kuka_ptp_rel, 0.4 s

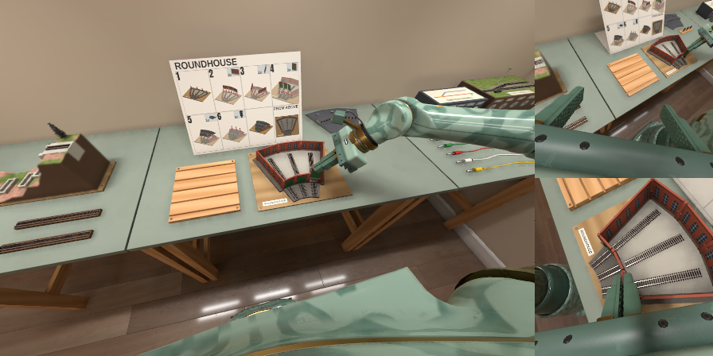R joints 97 76 -104 118 -89 55 -55, 436 -251 85, 19 56 -81, 95 -31 1, 3. L joints 69 123 -44 132 -53 62 -54, 337 347 324, 54 -54 -64, -71 -70 -1, 110. Torso joints 326. Base. Camera 143 -19 475, 59 -16 -79, -25 -97 0

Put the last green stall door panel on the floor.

R: PTP_REL {A1 -3.01, A2 -0.97, A3 -0.78, A4 -1.21, A5 -0.27, A6 -3.49, A7 -0.18}
R: GRIP(0.0)
